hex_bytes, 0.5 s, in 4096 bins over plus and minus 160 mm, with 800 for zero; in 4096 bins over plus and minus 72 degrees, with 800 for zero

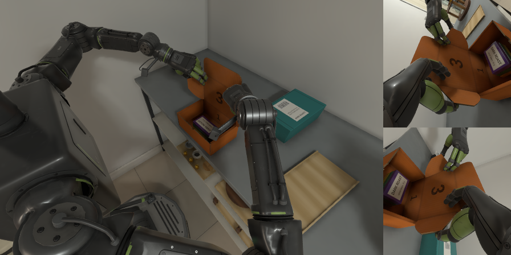R 125 420 443, 33 83 44, -42 -29 86, 62, tips 14 6 124, 24 82 126, 6 82 125, -10 40 66, -22 39 60. L -9 418 616, 52 83 21, -71 28 65, 59, tips 14 -9 124, 24 -83 126, 6 -83 125, -10 -40 66, -21 -40 59. Base. Camera 1428, -5 75 65, 100 7 0

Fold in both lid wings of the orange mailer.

85986F7FB8447EF8C566580D7E87FD80081B7FD8068197FD80080080780B80080F85978D7E97C57EF7336C08007F37FE800800800800800800800800800800800800800800800
